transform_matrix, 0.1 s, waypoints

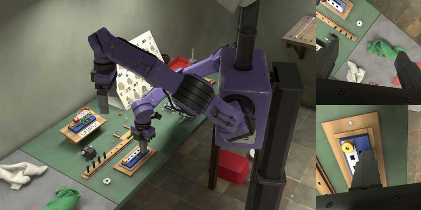R 419 29 871, 1 0 -100, -90 44 -1, 0. L 485 234 1241, 0 0 -100, 0 100 0, 94. Base. Camera 158 1236 1916, 13 -82 -55, -99 -15 -1
right matrix: -0.440 -0.898 0.013 0.419 -0.898 0.440 0.003 0.029 -0.008 -0.011 -1.000 0.871; gripper: 0.000
left matrix: -1.000 0.000 0.003 0.485 0.000 1.000 0.001 0.234 -0.003 0.001 -1.000 1.241; gripper: 0.094
base: 0.000 0.000 0.000

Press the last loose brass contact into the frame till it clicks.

right matrix: -0.440 -0.898 -0.001 0.419 -0.898 0.440 0.000 0.029 0.000 0.001 -1.000 0.857
left matrix: -1.000 -0.001 0.000 0.488 -0.001 1.000 0.000 0.235 0.000 0.000 -1.000 1.239
